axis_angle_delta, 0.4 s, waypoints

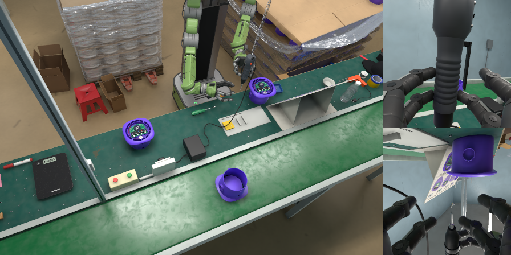R 551 -129 134, 43 90 1, -90 43 1, 87, tips 18 -51 147, 18 52 147, -18 24 148, -18 -24 148. L 559 -78 281, 93 -34 15, -35 -93 6, 60, tips 19 53 148, 18 -23 147, -18 -24 145, -18 20 146. Base. Camera 1423 -847 1400, -47 27 -84, 38 92 8

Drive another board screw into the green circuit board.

right position: 0.8 3.0 -0.2; rotation: -0.46 -0.88 0.08 0.1; gripper: 8.7; thumb: 0.0 0.0 0.0; index: 0.0 0.0 0.0; middle: 0.0 -0.3 -0.2; ring: 0.0 0.3 -0.1
left position: 0.0 0.0 0.0; rotation: -0.65 -0.76 0.08 0.2; gripper: 4.5; thumb: 0.0 0.0 0.0; index: 0.0 1.2 -0.4; middle: 0.0 4.6 -2.7; ring: 0.0 -4.9 -3.4
base: 0.0 0.0 0.0
